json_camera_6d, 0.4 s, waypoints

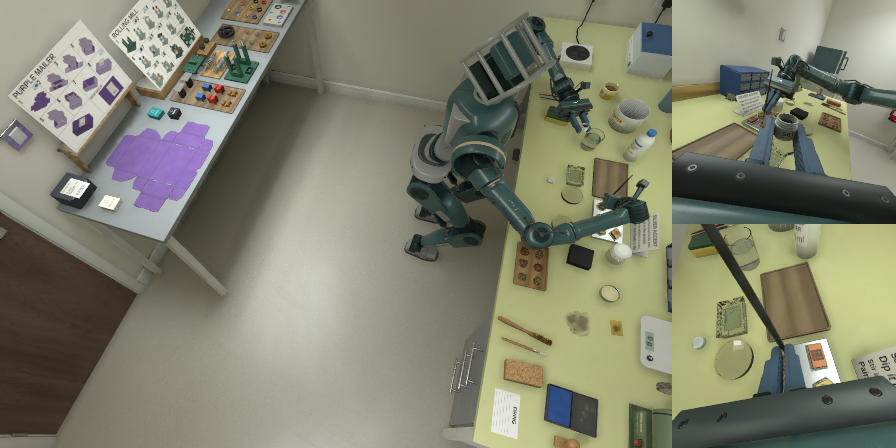R 1002 -92 1433, 29 -26 92, 94 25 -23, 5. L 923 -356 1475, 12 90 -42, -99 14 2, 24. Base. Camera 2184, -8 -47 -88
{"right": {"position": [1.002, -0.092, 1.433], "rotation": [0.169, -0.934, -0.313, 0.942, 0.247, -0.227], "gripper": 0.005}, "left": {"position": [0.923, -0.356, 1.475], "rotation": [-0.075, -0.415, -0.907, -0.990, 0.139, 0.018], "gripper": 0.024}, "base": [0.000, 0.000, 0.000]}

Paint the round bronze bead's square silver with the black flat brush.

{"right": {"position": [0.998, -0.090, 1.432], "rotation": [0.179, -0.934, -0.308, 0.940, 0.255, -0.227], "gripper": 0.000}, "left": {"position": [0.923, -0.355, 1.475], "rotation": [-0.075, -0.414, -0.907, -0.990, 0.140, 0.019], "gripper": 0.000}, "base": [0.000, 0.000, 0.000]}
